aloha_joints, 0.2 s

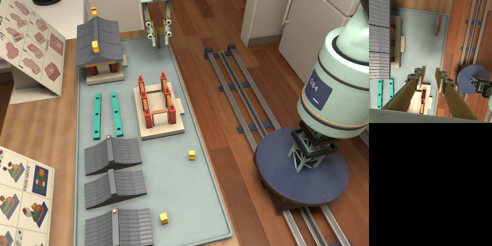R joints 25 38 109 1 34 66, 694 -299 159, 0 1 -100, -100 4 0, 36. Torso joints 151. Camera 820 652 771, -15 -63 -76, -97 23 0
[0.429, 0.660, 1.897, 0.023, 0.592, 1.158, 0.20, 0.151]

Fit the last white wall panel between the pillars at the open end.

[0.491, 0.685, 1.867, 0.000, 0.584, 1.130, 0.20, 0.151]
